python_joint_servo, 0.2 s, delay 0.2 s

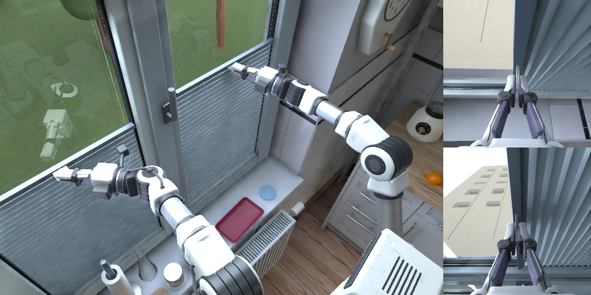R joints 155 6 72 105 -24 -22, 778 -224 1540, 94 35 2, 2 1 -100, 3. L joints 157 -4 78 -95 -48 14, 712 375 1515, 69 72 -3, -2 -2 -100, 4. Torso joints 711. Camera 123 361 2169, 50 -41 -76, -61 -79 2
right.servo_j([2.700, 0.107, 1.257, 1.833, -0.423, -0.381])
right.gripper.move(0.003)
left.servo_j([2.736, -0.067, 1.361, -1.652, -0.835, 0.239])
left.gripper.move(0.004)
torso.move(0.711)

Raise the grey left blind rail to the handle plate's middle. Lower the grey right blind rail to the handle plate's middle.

right.servo_j([2.694, 0.110, 1.281, 1.828, -0.432, -0.390])
right.gripper.move(0.000)
left.servo_j([2.737, -0.063, 1.335, -1.667, -0.830, 0.229])
left.gripper.move(0.000)
